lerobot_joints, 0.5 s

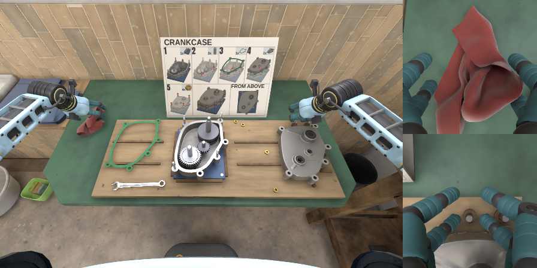R joints 39 56 -45 86 -126 64 -67, 589 -370 67, 44 0 -90, 0 -100 0, 22, tips 19 -19 131, 19 19 131, -19 20 131, -19 -19 131. L joints 48 54 -54 67 -119 55 -73, 618 445 45, 45 5 -89, 12 -99 0, 84, tips 18 50 131, 19 -50 131, -19 -49 131, -19 49 131. Torso joints 788. Base. Head 0 55. Camera 126 0 607, 57 0 -82, 0 -100 0
{"right_j1.pos": 39.3, "right_j2.pos": 55.5, "right_j3.pos": -44.8, "right_j4.pos": 86.5, "right_j5.pos": -126.2, "right_j6.pos": 63.8, "right_j7.pos": -66.9, "right_grip.pos": 20, "right_thumb_x.pos": 18.6, "right_thumb_y.pos": -18.7, "right_thumb_z.pos": 131.2, "right_index_x.pos": 18.6, "right_index_y.pos": 19.5, "right_index_z.pos": 131.3, "right_middle_x.pos": -18.6, "right_middle_y.pos": 19.5, "right_middle_z.pos": 131.3, "right_ring_x.pos": -18.6, "right_ring_y.pos": -19.3, "right_ring_z.pos": 131.3, "left_j1.pos": 48.2, "left_j2.pos": 53.7, "left_j3.pos": -53.8, "left_j4.pos": 66.7, "left_j5.pos": -119.1, "left_j6.pos": 55.1, "left_j7.pos": -73.2, "left_grip.pos": 75, "left_thumb_x.pos": 18.4, "left_thumb_y.pos": 50.3, "left_thumb_z.pos": 131.4, "left_index_x.pos": 18.6, "left_index_y.pos": -49.7, "left_index_z.pos": 130.9, "left_middle_x.pos": -18.6, "left_middle_y.pos": -49.5, "left_middle_z.pos": 131.2, "left_ring_x.pos": -18.6, "left_ring_y.pos": 49.2, "left_ring_z.pos": 131.4, "t1.pos": 788.1, "forward.pos": 0.0, "left.pos": 0.0, "turn_left.pos": 0.0, "pan.pos": 0.0, "tilt.pos": 55.1}

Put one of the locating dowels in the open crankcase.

{"right_j1.pos": 38.6, "right_j2.pos": 54.7, "right_j3.pos": -45.3, "right_j4.pos": 85.2, "right_j5.pos": -126.9, "right_j6.pos": 62.1, "right_j7.pos": -67.0, "right_grip.pos": 3, "right_thumb_x.pos": 18.6, "right_thumb_y.pos": -9.3, "right_thumb_z.pos": 131.3, "right_index_x.pos": 18.6, "right_index_y.pos": 9.2, "right_index_z.pos": 131.4, "right_middle_x.pos": -18.6, "right_middle_y.pos": 9.3, "right_middle_z.pos": 131.4, "right_ring_x.pos": -18.6, "right_ring_y.pos": -9.1, "right_ring_z.pos": 131.3, "left_j1.pos": 48.3, "left_j2.pos": 54.1, "left_j3.pos": -53.9, "left_j4.pos": 68.5, "left_j5.pos": -119.7, "left_j6.pos": 56.0, "left_j7.pos": -71.8, "left_grip.pos": 76, "left_thumb_x.pos": 18.4, "left_thumb_y.pos": 49.9, "left_thumb_z.pos": 131.3, "left_index_x.pos": 18.6, "left_index_y.pos": -49.8, "left_index_z.pos": 130.8, "left_middle_x.pos": -18.6, "left_middle_y.pos": -49.6, "left_middle_z.pos": 131.1, "left_ring_x.pos": -18.6, "left_ring_y.pos": 50.5, "left_ring_z.pos": 131.3, "t1.pos": 788.1, "forward.pos": 0.0, "left.pos": -0.2, "turn_left.pos": 0.0, "pan.pos": 0.1, "tilt.pos": 55.1}
